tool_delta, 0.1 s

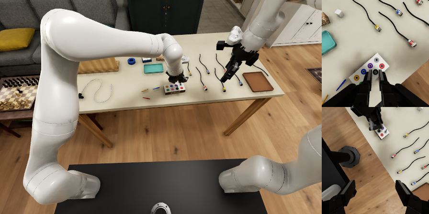R 282 416 447, -13 99 9, 46 -2 89, 85. L 101 585 568, 22 90 37, 86 0 -51, 15. Camera 693, 0 84 54, 100 0 0

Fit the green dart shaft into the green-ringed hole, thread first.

R500500500 L491501516500500500500
